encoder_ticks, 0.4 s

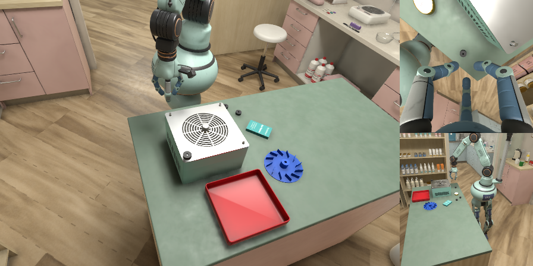R joints 125 23 121 5 38 35, -242 -343 1005, -1 0 -100, -96 -26 1, 33, tips 0 -25 146, 21 12 146, -21 13 146. Torso joints 318. Base. Camera -414 -1019 1560, 29 61 -74, 93 -35 7
3469,2313,3421,2110,2483,2452,33,0,-25,146,21,12,146,-21,13,146,318,0,0,2048

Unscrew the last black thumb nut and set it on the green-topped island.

3410,2367,3186,2098,2664,3022,21,0,-18,144,12,7,143,-13,7,142,318,0,0,2048
